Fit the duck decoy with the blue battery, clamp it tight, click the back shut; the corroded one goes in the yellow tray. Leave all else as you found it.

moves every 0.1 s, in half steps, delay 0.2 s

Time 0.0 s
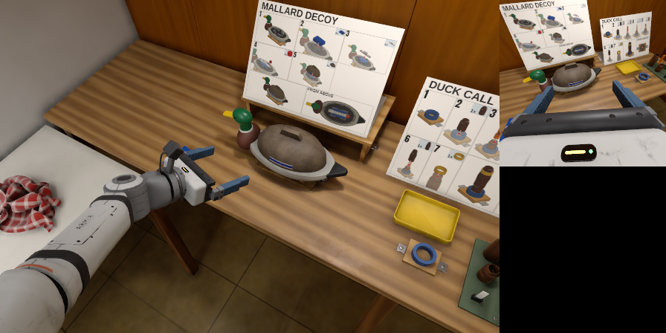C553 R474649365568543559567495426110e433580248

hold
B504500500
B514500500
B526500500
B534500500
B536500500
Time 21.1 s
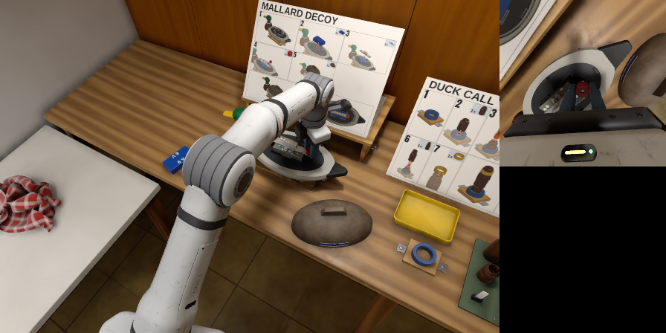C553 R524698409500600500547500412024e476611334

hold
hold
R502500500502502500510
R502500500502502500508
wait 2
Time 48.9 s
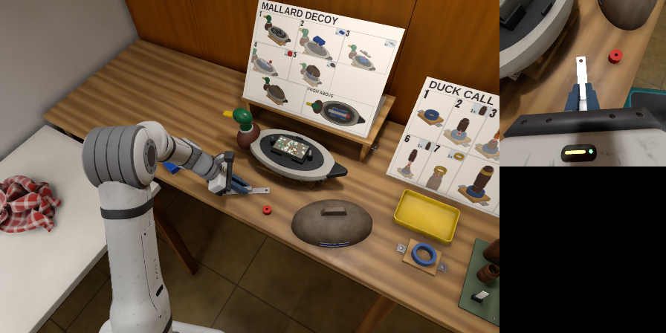C553 R476721395562579499499499400011e438602337

R500500500
hold
hold
hold
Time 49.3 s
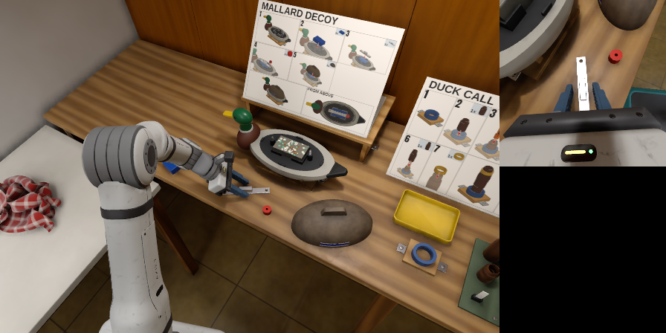C553 R476721395562579499499499400036e438602337

hold
R500470500
R500438500
R500414498
R502406500
R511402505500504500500
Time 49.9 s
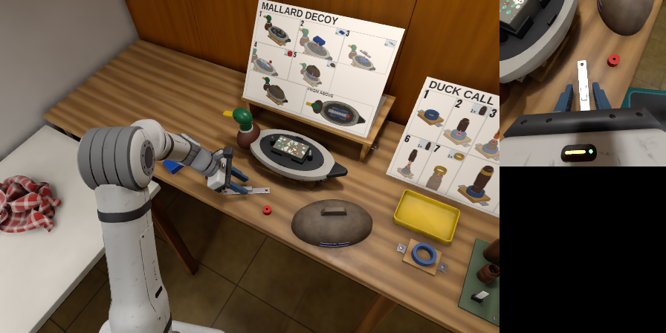C553 R476715395562579499499500400036e438599333

R522406511500510500536
R542424525500518500500
R562444538498526500500
R577470546498532500500
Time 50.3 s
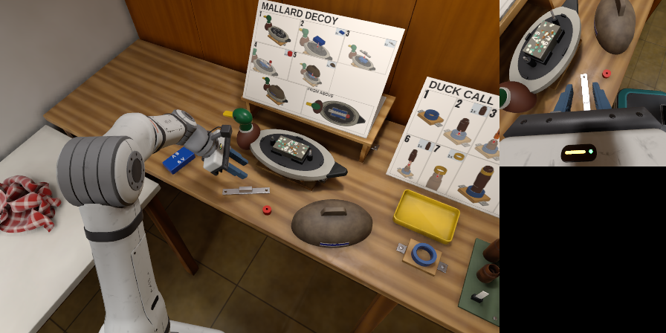C553 R478694396562579497496500400036e439593322

R583488547500534500500
R583496549502534500500
R583500549502534498500
R579514546500534498500
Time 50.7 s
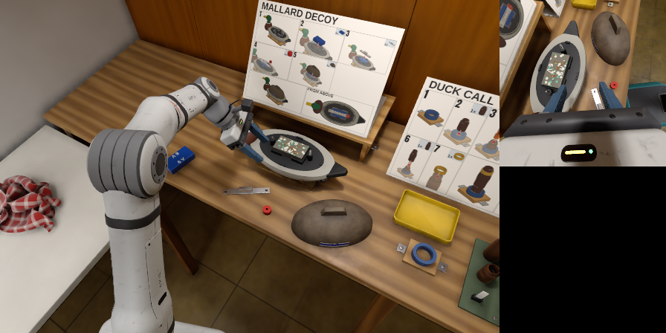C553 R493686405559579483474499403065e446599332

R568530541500530500500
R542554527500518500500
R517568510
R502562502
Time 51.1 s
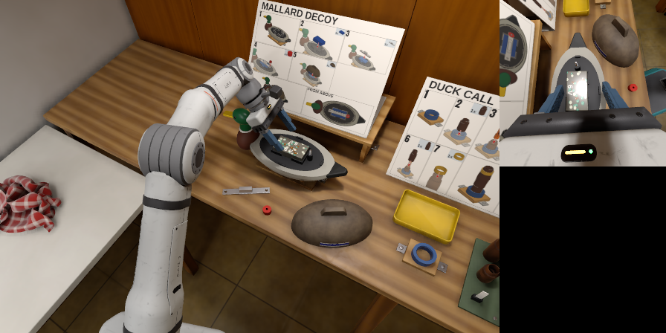C553 R510689415553579469451499413072e456615347

R500544500502500498468
R500524500
R498508500
hold
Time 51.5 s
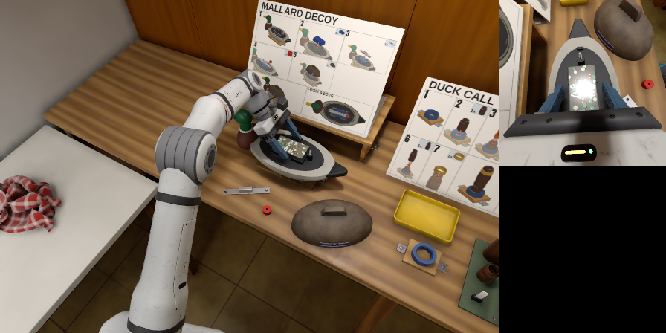C553 R512702416553579468448499414069e458622352

hold
hold
hold
R500470498
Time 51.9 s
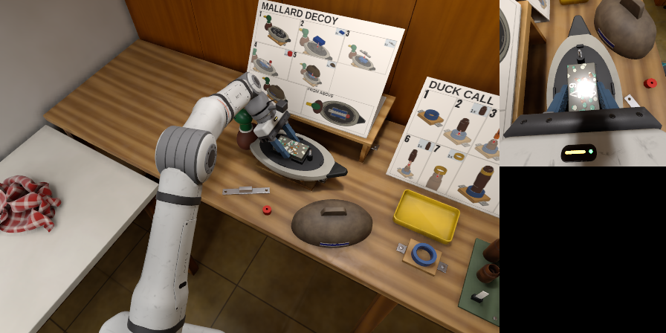C553 R512703417553579468448500414052e458622352

R502436498
R513410490
R530408482
R556430468
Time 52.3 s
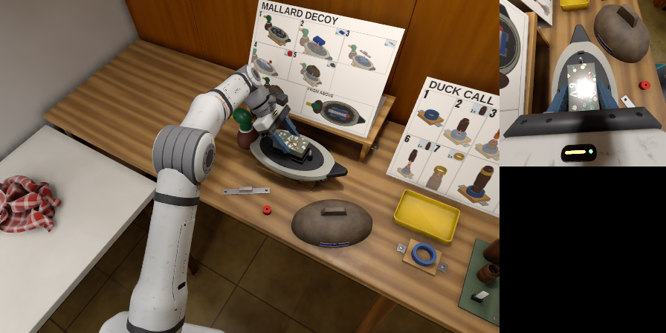C553 R512695416553579468448500414052e458619350

R577460455
R588492448
R590510448
R590518448
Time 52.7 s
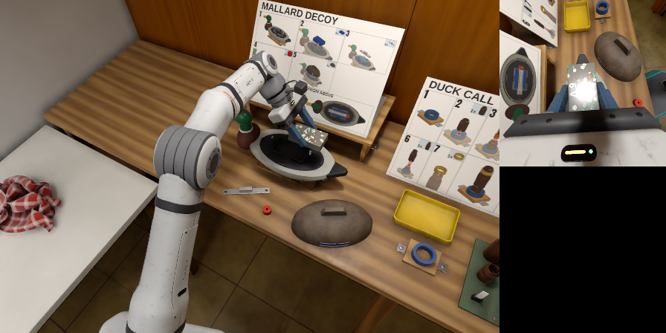C553 R526683409553579468448500414052e462613344

R590518446
R590518446
R590518448
R590518448
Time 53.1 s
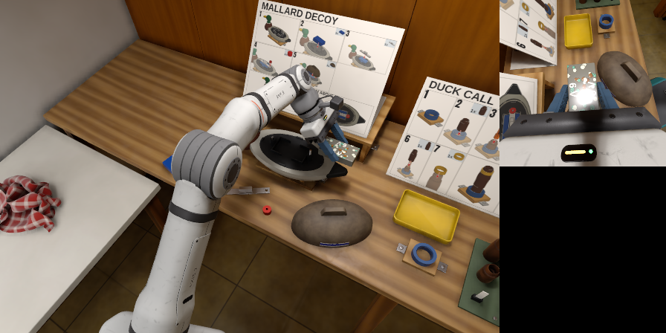C553 R545687397553579468448500414052e471612338

R590518448
R590518446
R590518448
R588518448
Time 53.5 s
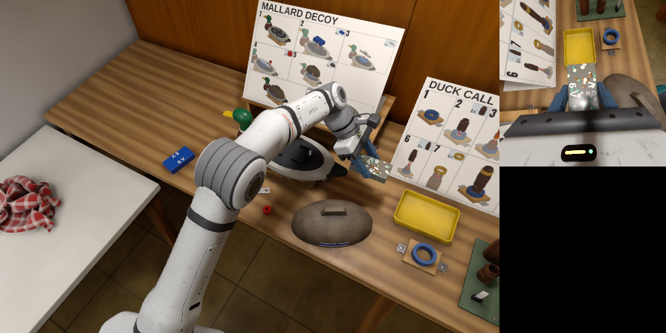C553 R565691386552579468448500414052e481614334

R588518448
R590518448
R586526448
R573544456
